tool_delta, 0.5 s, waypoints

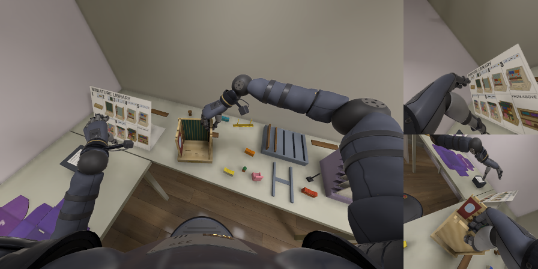R 40 462 398, 0 100 -2, -99 0 -11, 3, tips 16 36 125, 21 55 125, 5 53 125, -13 50 121, -28 51 109. L -397 451 375, -27 77 58, 32 64 -69, 96, tips 15 12 123, 21 -106 124, 4 -106 125, -13 -107 122, -28 -104 102. Base. Head 0 52. Camera 666, 0 79 62, 100 0 0

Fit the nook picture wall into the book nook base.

R505501525500500500497t503542477i497474486m500493496r502494498l500500500 L500500501500500500500 B500500501
